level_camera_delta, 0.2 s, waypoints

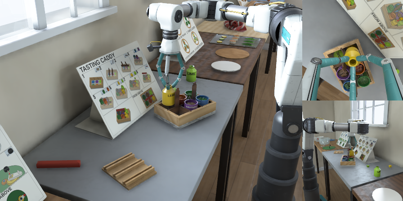R 73 549 1262, 0 100 0, 22 0 97, 21, tips 0 -16 198, 15 9 198, -14 9 198. Base. Camera 693, 0 44 90, 100 0 0

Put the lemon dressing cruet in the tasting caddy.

R500515499500500500485t500517494i477486490m526486489 B500500500
